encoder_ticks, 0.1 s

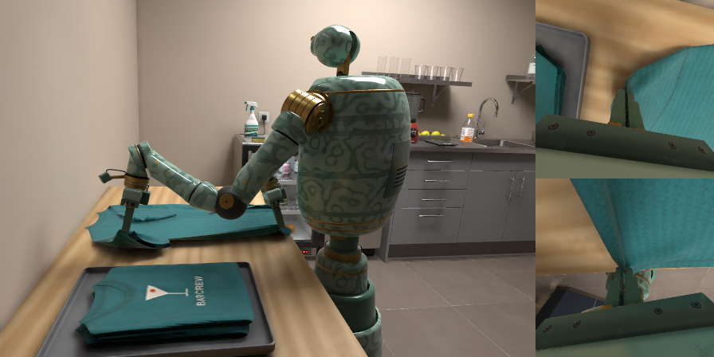R joints 66 -10 -101 92 113 -102 90, 189 108 58, -37 -7 -93, 68 -71 -21, 5. L joints 26 29 14 89 62 -135 77, 459 522 94, 9 22 -97, 70 -71 -10, 2. Torso joints 345. Base. Camera -454 1204 523, 53 -82 -24, -83 -55 5
2793,1937,899,3091,3334,884,3069,5,2348,2376,2207,3057,2759,508,2919,2,345,0,0,2048

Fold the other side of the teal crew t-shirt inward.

2779,1989,945,3123,3348,884,3023,7,2417,2338,2192,3054,2774,381,2991,0,345,0,0,2048
